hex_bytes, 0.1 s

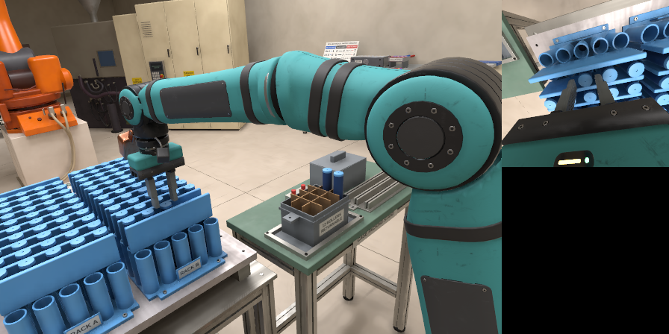R -230 354 700, 0 100 -1, -76 0 -65, 36. Camera 536, -3 38 92, 100 8 0

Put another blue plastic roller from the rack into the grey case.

8007FE838800800800AD1
